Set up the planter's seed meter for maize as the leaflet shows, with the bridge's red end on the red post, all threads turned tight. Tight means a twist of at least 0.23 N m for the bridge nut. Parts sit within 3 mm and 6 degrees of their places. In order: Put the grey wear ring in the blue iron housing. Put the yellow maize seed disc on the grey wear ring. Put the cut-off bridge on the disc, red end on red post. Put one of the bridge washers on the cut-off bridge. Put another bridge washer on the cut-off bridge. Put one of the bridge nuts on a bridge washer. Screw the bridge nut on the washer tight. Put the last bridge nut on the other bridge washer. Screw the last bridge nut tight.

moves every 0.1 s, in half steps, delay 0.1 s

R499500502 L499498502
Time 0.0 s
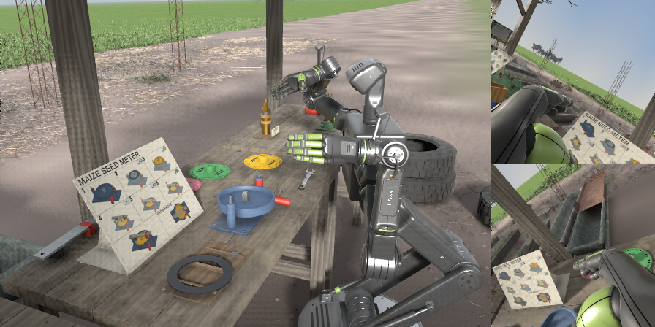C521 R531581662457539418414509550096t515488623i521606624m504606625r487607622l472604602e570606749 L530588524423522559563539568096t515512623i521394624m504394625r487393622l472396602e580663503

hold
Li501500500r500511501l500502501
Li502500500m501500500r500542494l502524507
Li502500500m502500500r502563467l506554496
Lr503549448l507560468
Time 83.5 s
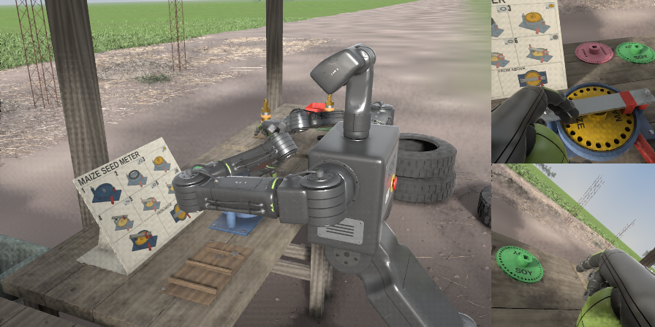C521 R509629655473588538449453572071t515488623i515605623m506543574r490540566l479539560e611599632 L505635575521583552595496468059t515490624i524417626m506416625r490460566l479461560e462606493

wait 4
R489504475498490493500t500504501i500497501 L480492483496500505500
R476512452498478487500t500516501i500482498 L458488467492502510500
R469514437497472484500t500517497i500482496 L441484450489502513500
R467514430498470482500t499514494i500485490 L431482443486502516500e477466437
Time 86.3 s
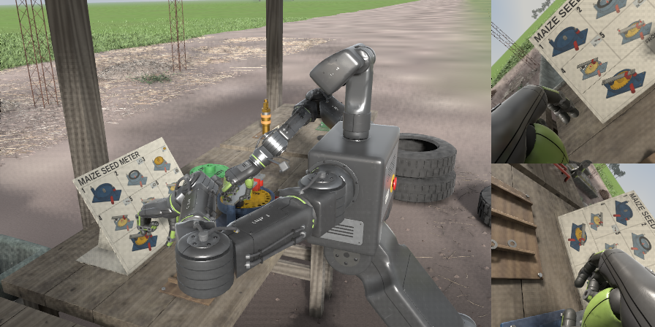C521 R483649563476597505416482449017t517524606i517570608m506544574r490540566l478539560e558586635 L437639495476597509583525450059t515490624i524417626m506416625r490460566l479461560e478598403

R502526425499466489500
R500528426499464489500
R501534429500464487500
R500534430500466487500
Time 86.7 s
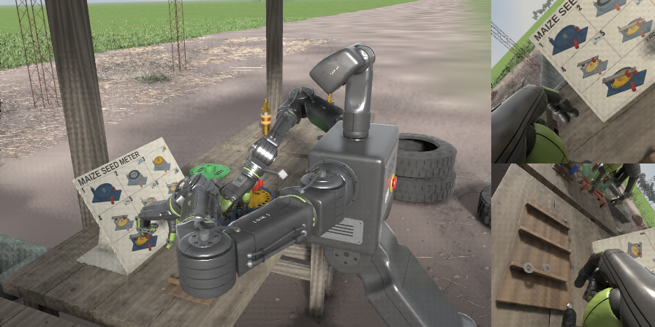C521 R483655546484599499431488428017t517524606i517570608m506544574r490540566l478539560e542584628 L437640495476597509583525450059t515490624i524417626m506416625r490460566l479461560e479597402

R500538437503468486500 L502496501
R499540441503468484500
R498538449505472485500e433478429
R500532458504476489500e451508450
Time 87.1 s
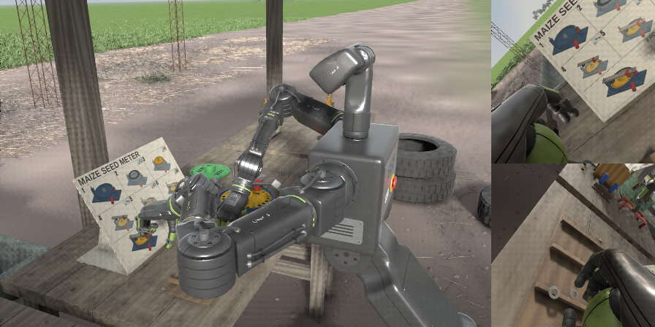C521 R482664533496600499450497413017t517524606i517570608m506544574r490540566l478539560e525579615 L437639495476597509583525451059t515490624i524417626m506416625r490460566l479461560e479597402

R504520476500486494500e476516477
hold
R503498503500500500500
hold
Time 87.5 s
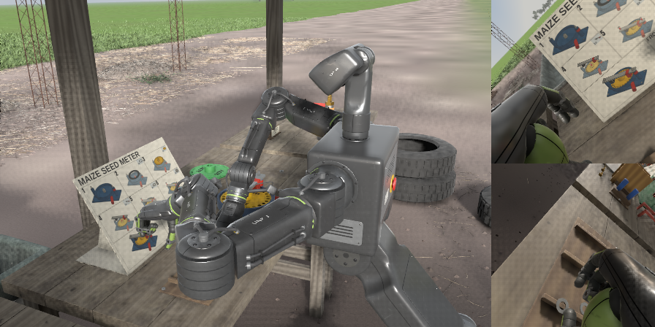C521 R483668528500600500457500410017t517524606i517570608m506544574r490540566l478539560e519580608 L437639495476597509583525450059t515490624i524417626m506416625r490460566l479461560e478597402

hold
hold
hold
R504498501
R506496500 L503496503
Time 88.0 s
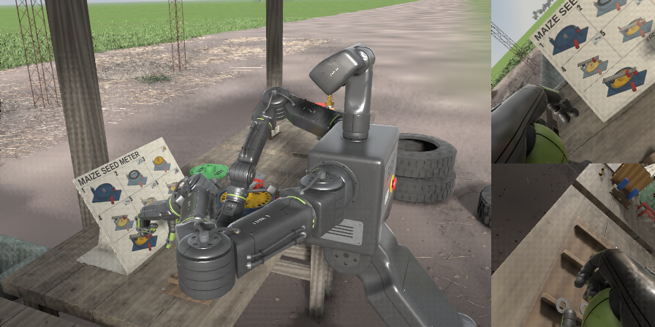C521 R482668528500600500457500410017t517524606i517570608m506544574r490540566l478539560e519580608 L437639495476597509583525450059t515490624i524417626m506416625r490460566l479461560e478597402

hold
L501498503
hold
hold
